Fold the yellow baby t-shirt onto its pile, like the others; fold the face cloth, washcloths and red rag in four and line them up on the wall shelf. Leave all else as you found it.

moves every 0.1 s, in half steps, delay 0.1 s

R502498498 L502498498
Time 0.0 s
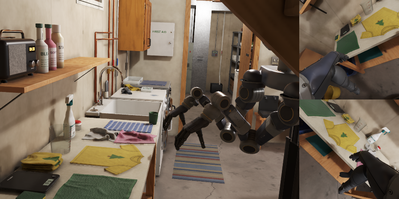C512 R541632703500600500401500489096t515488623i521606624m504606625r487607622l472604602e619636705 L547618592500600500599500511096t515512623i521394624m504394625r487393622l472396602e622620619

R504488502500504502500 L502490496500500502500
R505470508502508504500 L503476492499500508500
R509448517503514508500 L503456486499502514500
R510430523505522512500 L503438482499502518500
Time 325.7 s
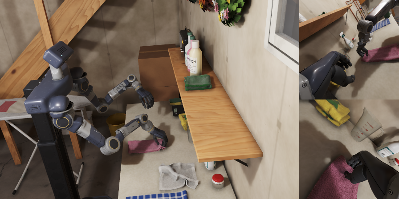C528 R487789642497600500600503502016t516535623i521565626m504566625r488565621l472567609e417738575 L468748697520594472445535576030t515476624i521431626m504431625r487430622l472428609e382746714

R497508495t501513496i499491497r500497500
R499506496t503520492i499489496m501493498
Rt503524489i499487495m501493498
Rt503524488i500486495m500492497r500498500l500499500
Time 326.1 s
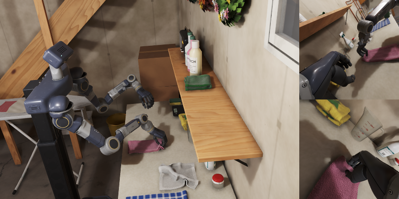C528 R486789642496600500600504502005t516541621i520560624m504561624r488560622l473561609e417738575 L468748697520594472445535576030t515476624i521431626m504431625r487430622l472428609e382746714

R499504496500500500500t503524488i500485494l500498500
Rm500492497r500498500
Rt503524488i499484494r500498500l500498500
Rm501492497
Ri499483494
Rt503525487m501491497r500498500l500499500
hold
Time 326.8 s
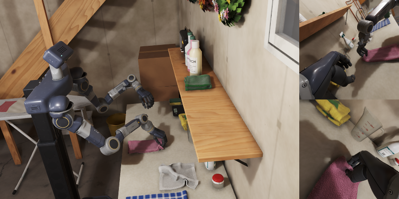C528 R486789642496600500600504503002t516542622i522560625m504560624r488557622l473558609e417738575 L468748697520594472445535576030t515476624i521431626m504431625r487430622l472428609e382746714

Rm500491497l500499500
Rt503526487i498483494l500499500
hold
R495498497i498482493m500491496r500498500l500499500 L499492494500498500500
R493484496t503527486m501490496l500498500 L501480484498498498500
R491466496 L503466474498498498500
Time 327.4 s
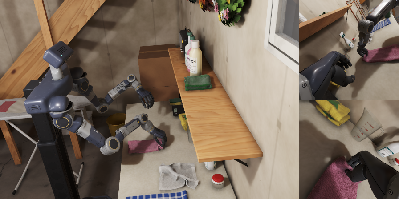C528 R486789642496600500600504503001t517542622i523559625m504559625r488555622l473557609e417738575 L468747696520594472444535575030t515476624i521431626m504431625r487430622l472428609e382746714

R488444497i497482493r500498499 L506452462497496497500
R484434497500500498500m500490496 L507444457497496497500
R481436494t503527486 L510442455497496497500
R482440490500500498500t503528486i498481492 L513444456495496495500
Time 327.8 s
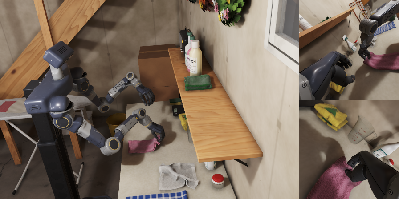C528 R484777641497600500600503502001t516542622i521559625m504558625r487554622l473555609e418738574 L470737688523593470443537573030t515476624i521431626m504431625r487430622l472428609e385745714

R482440488501500496500r500499500 L516446454495496495500
R482440488499500496500l500499500e511490488 L516446454495496497500
R480440488499500496500t504528485m501489496e512486490 L516446454495496495500
R480440488i500480492 L516446454495496495500
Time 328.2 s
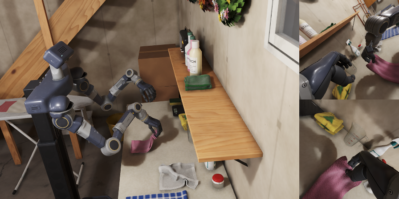C528 R480764639500600500600500502001t515543622i520559625m504558625r487553622l473555609e419737571 L474725679526591468442542570030t515476624i521431626m504431625r487430622l472428609e391742715

R480440488501500496500r500498500 L516444454495496495500e533476507
R482440488m500489495 L515446456495496495500
R485440485499500496500t504529485 L513448456
R491442476499500494500l500499500 L513452458497498497500
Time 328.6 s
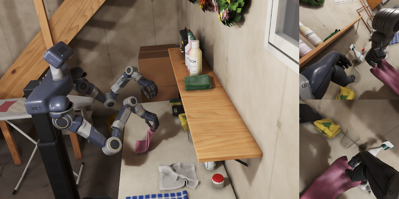C528 R476751637503600500600497503001t515543623i519559626m504558626r487552622l473554609e421735570 L478713669530589465441546567030t515476624i521431626m504431625r487430622l472428609e398738716

R497444465501500494500 L512458462497498497500
R503444456501500494500i501479491 L510462461497498495500
R504442454500500492500e512482472 L510464461497498495500
R504442454500500492500 L510464463497498497500
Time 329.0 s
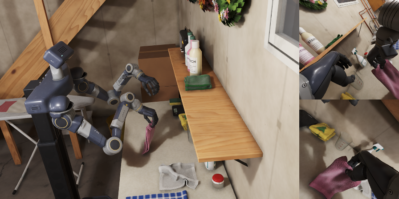C528 R476741631507600501600493503001t516543623i521559626m503558626r487552622l473553609e422732567 L480705662532588464442548565030t515476624i521431626m504431625r487430622l472428609e405733715

R503444456500500492500m501488495 L510462463497498497500
R503444456500500492500t502528485i495481492r500499500 L510462463497498497500
R505444456500500492500 L509464465497498497500
R506444454500500492500l500499500 L509464465497498495500
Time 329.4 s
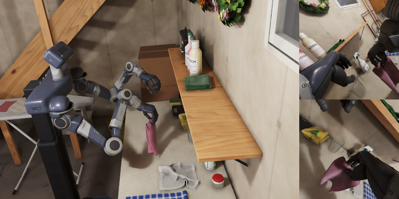C528 R478727620514599500599486503000t518544623i526557625m504557626r487551622l473553609e424729561 L484696653535586462441551563030t515476624i521431626m504431625r487430622l472428609e411728713

R504442454500500492500r500499500 L510462463497498495500
R502450460501500494500t502529484 L509466467
R502460470501500494500 L507474475498500498500
R500476482e505486487 L503484484
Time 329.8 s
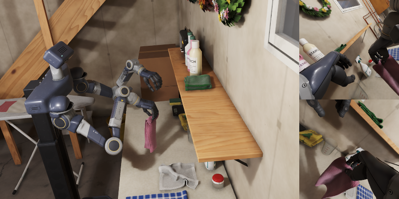C528 R479716611519598501598481502000t518544623i526557626m504556626r487550622l473552609e426725557 L486689646537584461442554561030t515476624i521431626m504431625r487430622l472428609e417723711

R498488491
hold
hold
hold
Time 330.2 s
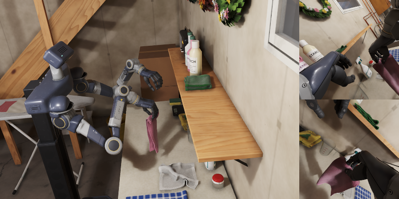C528 R480713609520598501598480502000t518544623i526557626m504556626r487550622l473552609e426723555 L487688645537584461442554561030t515476624i521431626m504431625r487430622l472428609e418721710

hold
hold
R498500502
hold
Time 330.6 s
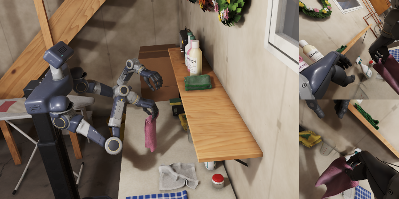C528 R480714609520598501598480502000t518544623i526557626m504556626r487550622l473552609e426723555 L487688645537584461442554561030t515476624i521431626m504431625r487430622l472428609e418721710

hold
hold
hold
hold
